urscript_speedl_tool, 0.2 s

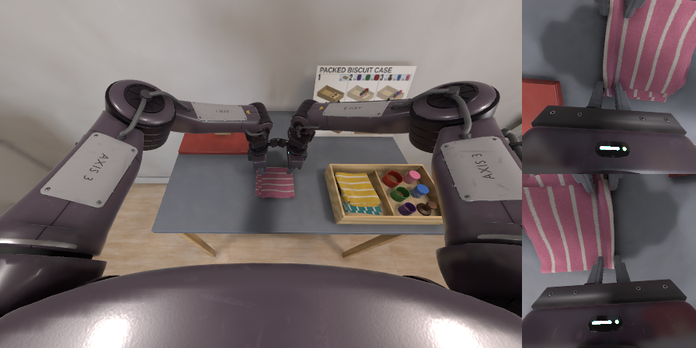R 119 607 431, -8 100 0, 0 0 100, 20. L 2 608 431, 8 100 0, 0 0 -100, 20. Base. Head 0 56. Camera 625, 0 83 55, 100 0 0

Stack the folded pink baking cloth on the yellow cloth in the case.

speedl(in_tool([0.004, -0.018, 0.000, 0.00, 0.00, 0.00]), a=5) # right
rq_move(222) # right
speedl(in_tool([0.005, 0.022, -0.004, 0.03, 0.00, 0.01]), a=5) # left
rq_move(223) # left
set_base([0.000, 0.000, 0.00])
set_head([0.00, 0.00])
